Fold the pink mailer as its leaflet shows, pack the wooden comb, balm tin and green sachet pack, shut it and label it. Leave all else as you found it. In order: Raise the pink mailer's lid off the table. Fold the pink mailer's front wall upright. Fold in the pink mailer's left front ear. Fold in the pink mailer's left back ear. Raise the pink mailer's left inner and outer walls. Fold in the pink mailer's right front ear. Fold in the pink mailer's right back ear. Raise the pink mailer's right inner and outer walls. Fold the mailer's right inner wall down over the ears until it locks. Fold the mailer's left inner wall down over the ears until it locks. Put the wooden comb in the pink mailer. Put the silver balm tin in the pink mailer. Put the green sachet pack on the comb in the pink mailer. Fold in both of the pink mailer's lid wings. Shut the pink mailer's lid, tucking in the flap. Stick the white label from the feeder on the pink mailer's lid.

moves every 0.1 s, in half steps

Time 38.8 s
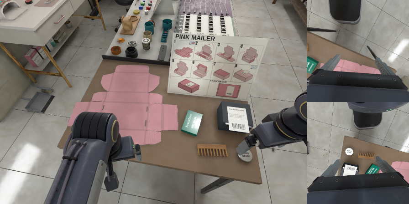C555 R572615290500600500402500483110e614562224 L470628285500600500402500482110e464563207

R500498497 L500498497
B501502499
B505507496
B510515493
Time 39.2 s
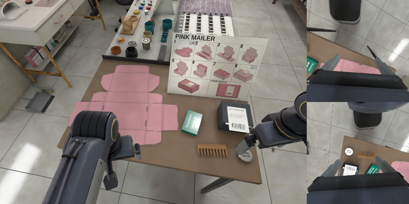C555 R572614291500600500401500483110e613562224 L469628286500600500401500483110e463563208

B516523489
B520529486
L497500500 B525535482
B529541479
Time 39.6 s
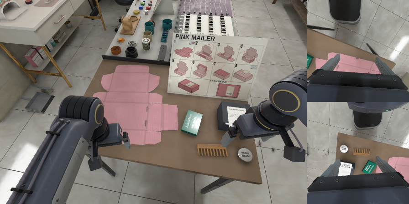C555 R562615297500600500401500488110e601562228 L459628297500600500401500488110e451563218

B532546477
B535550475
B538553474
B541556471
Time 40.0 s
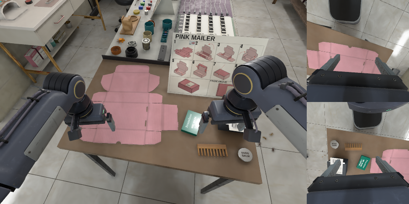C555 R546615307500600500400500496110e581562235 L443628315500600500400500496110e430563236

B540556471
B540557471
B540557472
B540556472
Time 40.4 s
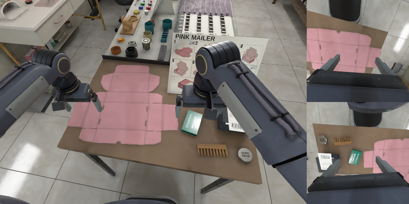C555 R529614320500600500400500504110e559562245 L428628337500600500400500504110e408563259

R500500500 B538553473
B536550474
B532545477
B528540480
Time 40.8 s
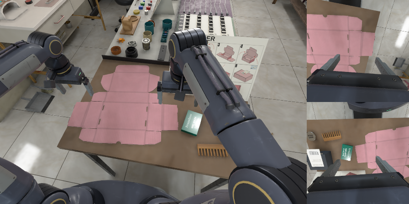C555 R517615332500600500401500512110e540562255 L417628356500600500401500512110e391563281

B525535483
B520529486
B515522489
B510515492
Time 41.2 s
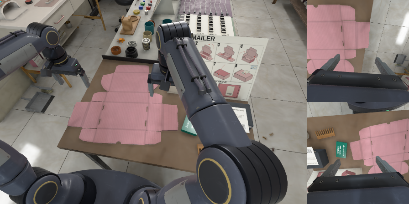C555 R510615339500600500401500516110e529562262 L411628367500600500401500516110e381563294

B505507496
hold
hold
hold
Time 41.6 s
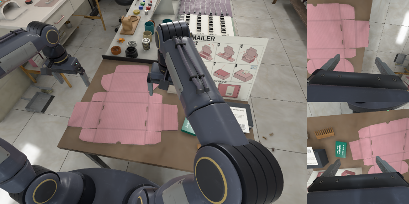C555 R510615339500600500401500516110e527562263 L411628368500600500401500516110e380563296

hold
hold
hold
R469518498513498499500 L503504516499522499500
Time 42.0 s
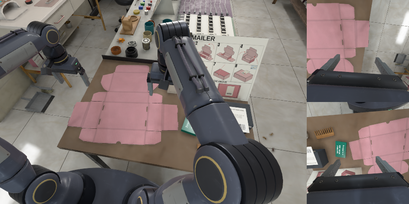C555 R509615339500600501401500516110e527562263 L411628368500600500402500518110e380563297

R436538498524496497500 L507508534499542496500
R422544497531496496500 L506512543499550496500
R422542497531496496500 L506510543500552497500
R425540497530496497500 L509512543500552497500
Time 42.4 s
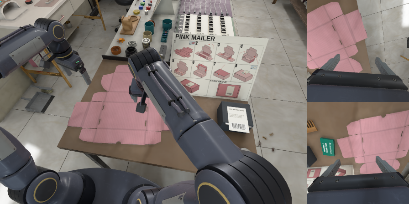C555 R493625339503597523401500513110e527561257 L413631378502600498415503553110e382566305

R425540497530496497500 L513512545497550497500
R422542497533496498500 L517514546499546499500
R424542499530496497500 L523514544501540499500
R425542497530496497500 L534518547501536499500
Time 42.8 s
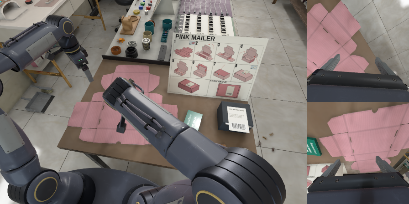C555 R476634339504589545400500510110e526561257 L417634388503600496437505578110e385572316

R422542497530496497500 L546522558500536500500
R425540497530496497500 L552522561500534500500
R425540497530496497500 L556524563503534500500
R435546496526496499500 L556534560503532500500
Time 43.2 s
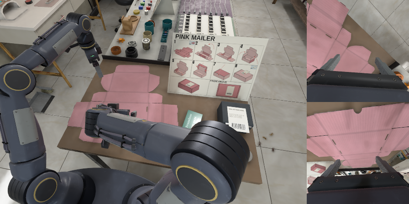C555 R460643339504578563400500507110e519560267 L428640402502600496459505591110e395582330

R449554497521496500500 L551544551503528500500
R469558498514498501500 L538554536501520499500
R485556498 L519556518501510501500
R495556497503500500500 L507558505
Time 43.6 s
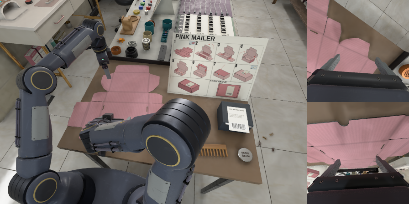C555 R454656339503572569400500505110e508560278 L435651409501600496471504596110e403592339

R500558497 L503562497
R501544499500500500500 L500562494501500499500
R501526499 L500558494
R500518497 L500542492
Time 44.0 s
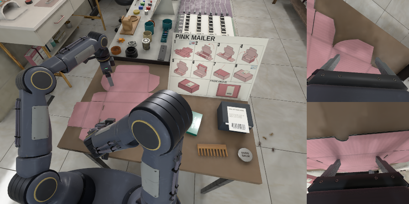C555 R454664339504571570400500505110e501562285 L435665408501600496471504596110e401594340

R500518497 L503522489
R500520497 L505506485
L507504481
L505504482
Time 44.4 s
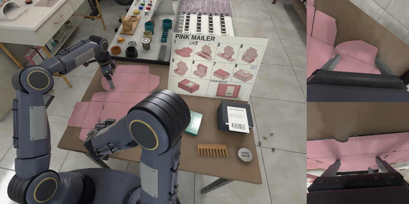C555 R454664339504570571400500505110e500562286 L436666406501600498471502596110e400592339

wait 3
L503502492
hold
L505494493
L503486492
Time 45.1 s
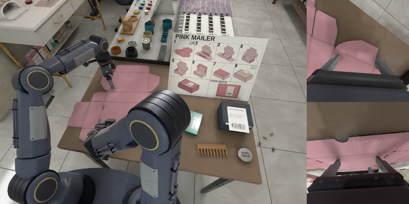C555 R454664339504570571400500505110e500563286 L436665406501600498471503596110e400592339

L505472490
L505462488
L504454483
L503448476
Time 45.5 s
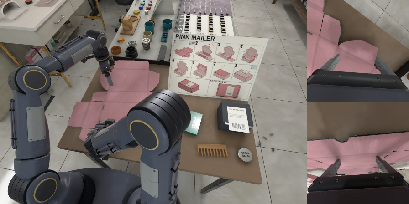C555 R454664339504570571400500505110e500563286 L436657405501600498471502596110e400590337

L502442469
L501444459
L503446452
R503520503 L501454453
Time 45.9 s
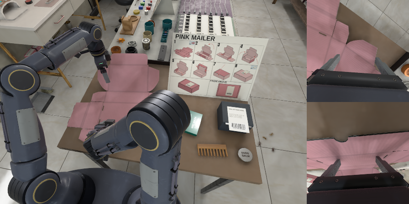C555 R454664338504571571400500505109e500562285 L435645399501600499471501596110e398583331

L500490494
L498530540
L500562554
L502574541
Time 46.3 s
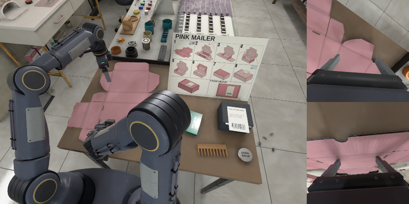C555 R454664338504571571400500505109e501563285 L435653406501600497471504596110e401589336

L503576521
L503568506
L501538499
hold
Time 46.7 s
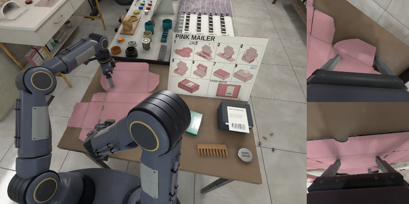C555 R454664338504571571400500505109e501563285 L436665407501600496471504596110e401594340

hold
L499498499
hold
L500500494
L501502489
L501504486
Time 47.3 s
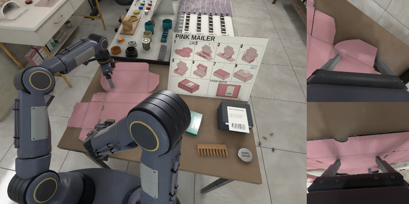C555 R454664338504571571400500505109e501563285 L435665406501600497471504596110e401593339

L499500487
L499486487
L499468490
L499456487
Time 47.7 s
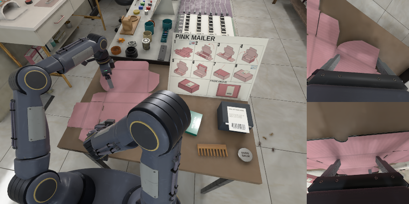C555 R454664338504571571400500505109e501562285 L435662404501600497471503596110e400590337

L500450482
L497440473499504496500
L494434463499510490497
L490436453498518483500
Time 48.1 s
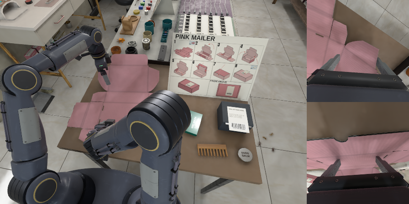C555 R454664338504571571400500505109e501562285 L435650400505600497475504597110e396584332

L485446447498524477478
L482472447503528473500
L483502454506530473460
L485532462507528475460e435492469
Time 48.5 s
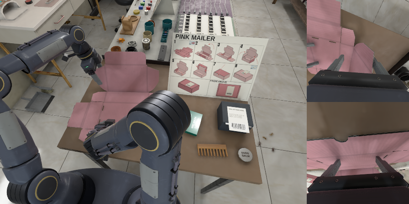C555 R454664338504571571400500505109e501563286 L431643390522598498495503600078e383577322

L489550470507522481460
L494538481503512489460
L500514492502506496460
L501502499500502500466
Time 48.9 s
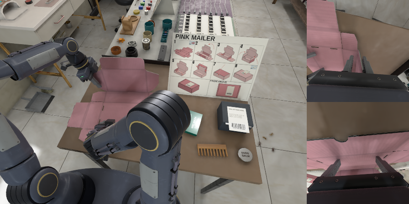C555 R454664338504571571400500505109e501562286 L430650386531595498505500600020e376577319

L500500500500500500500
hold
L500496500
L500486497
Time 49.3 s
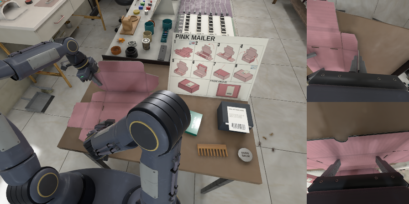C555 R454664338504571571400500505109e500562286 L430650386531595498506500600002e376577320

L500470494
L499456487
L500448479
L498446462
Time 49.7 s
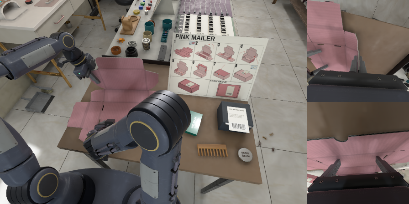C555 R454664338504571571400500505109e501562285 L429642383531595499505500600002e376574316

L496444447503500500500
L497458433510500499500
L496476426517502498500
L495492422523502498500
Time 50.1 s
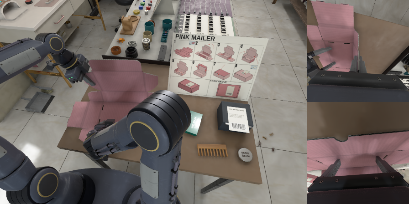C555 R454663338504570571400500505109e501562285 L429634370531595508505490599002e373566299

L496504426523500498500
L497512433520500498500
L496518442520502498500
L497520449518502500500
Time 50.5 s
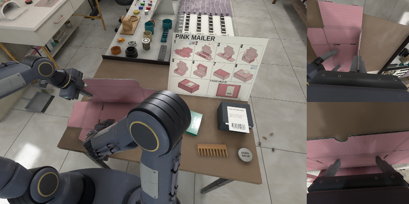C555 R454664338503570571400500505109e501562285 L428636357532591527504470595002e371562277

L497520457513502499500
L499514472504502499500
L499506490496502501520
L502488520477502502500
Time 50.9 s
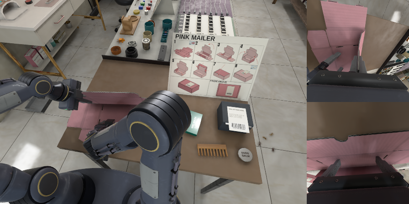C555 R454664338503570571400500505109e501562285 L428639352533588535504462592002e372561268

L503472548462502502540
L503472567459502502500
L500484572462502502540
L485496573466500504535
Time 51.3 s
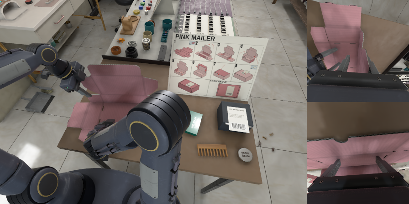C555 R454664338503571571400500505110e501562286 L428634365532594509506489599056e372564292

R503516503 L462506566473500503540
R503496503496500501500 L438514536487500501528
R503476503493500504485 L424518499501498499526
R504470507486496515500 L436512452510496499500
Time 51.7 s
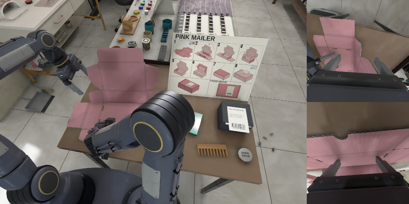C555 R454662339503573569400499505110e503562283 L416637373531595498505500600110e370568301

R506476510480490526469 L465506422513498502500
R510488518475486533500 L502508412508498509500
R510494520474486534460 L530510420503500516500
R509496522474486534467 L541512423500500518500
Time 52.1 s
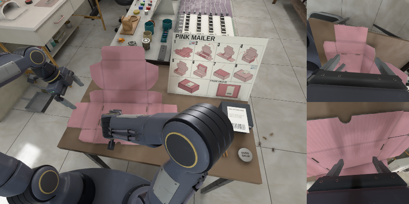C555 R455659342480582554403478498083e518562277 L414639356526597504504494600110e371563283

R507496520475486533466 L541512423500500518500
R507494520475486533500 L541510420502500520500
R510494520475486533480 L541512423502500520500
R510494520474484534500e587560543 L545518425500500518500
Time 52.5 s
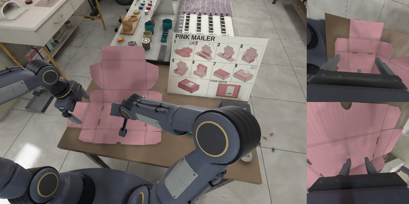C555 R457658347456582535411454495035e533569282 L423641340511599506505494600110e371561276

R509494519474484534484e584570546 L546524432499500517500
R509492519474486534500e581580548 L547532445499500511500
R510496518475486533494 L548536460500500508500
R508514512483490523500 L544542474500500506500
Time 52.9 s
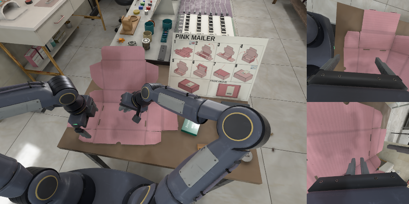C555 R459656352434573514426433497014e550585292 L434648328502600506505494600110e373562283

R504534507489494515500 L542546484
R499536501 L542548490
R499530499 L541548495
R500526497 L540548497
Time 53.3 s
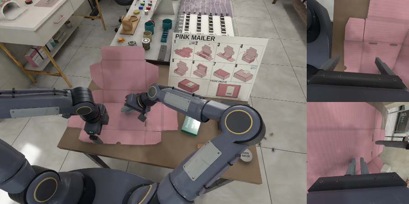C555 R459663353428569509430428499013e554593297 L443658326500600506505494600110e378563296

R500530497 L538546498
R500530497 L524534503
L509522508
L499510514
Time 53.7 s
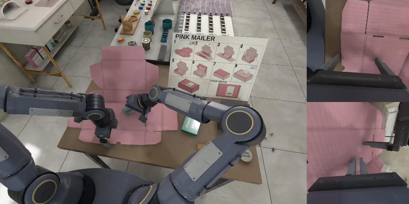C555 R460663353427568509431427498011e555594298 L448665326500600505506495600110e384566306

L499504520e496510514
L499504520
L499502514
hold
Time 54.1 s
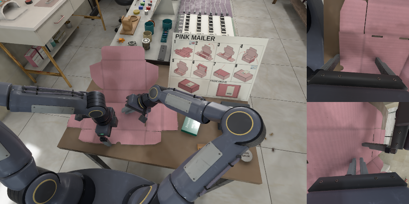C555 R460663353427568510432427498011e555594298 L448666327500600503506497600110e384567308

hold
L499496514
L498488513
L499478514
L499472517
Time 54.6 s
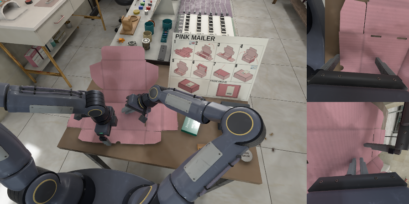C555 R460663353427568510432427498011e555595298 L448663328500600504505496600110e383567307

L499466520
L500462524507500499500
L500458530508498500500
L500462527
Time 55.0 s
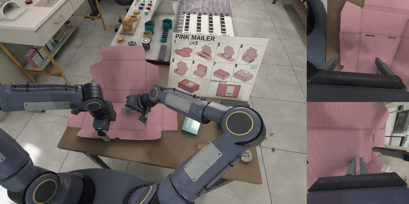C555 R460663353427568510432427498011e555594298 L448656331500600506505494600110e382565304

L499486499504500499500
L498516464501500499500
L498542467499500499500
L498556489
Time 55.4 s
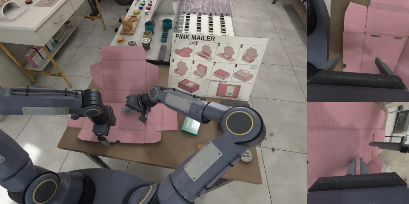C555 R460663353427568510432427498011e555594298 L448661326501600506505494600110e382565302

L497540500
hold
L500500500
hold
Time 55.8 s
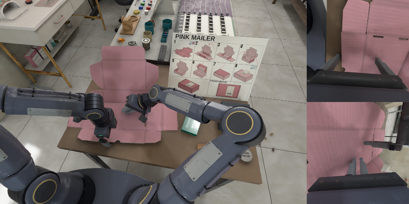C555 R460663353427568509432427499011e555594298 L448664326501600506505494600110e383566305

L500500503
L498500510
L498498518
L499486517
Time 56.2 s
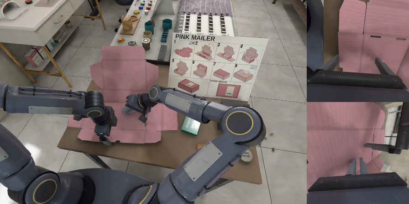C555 R460663353427568509432427498011e555594298 L448664328501600505505495600110e383566306

L501472516503500500500
L500460527506500500500
L502454538507500499500
L501452555510500499500
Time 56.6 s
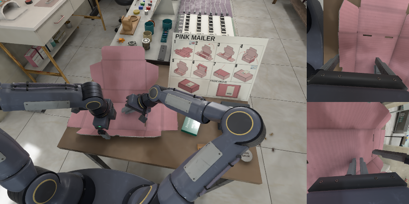C555 R460663353427568510432427498011e555594298 L448655333500600508505492600110e382565303

L503462570510500499500
L504480580510500499500
L502498581510500499500
L503514572
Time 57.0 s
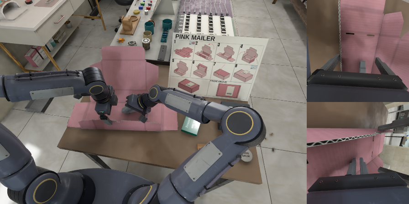C555 R460663353427568510432427498011e555594298 L449652348501599513506487599110e383567307

L502524560
L501520534
hold
hold
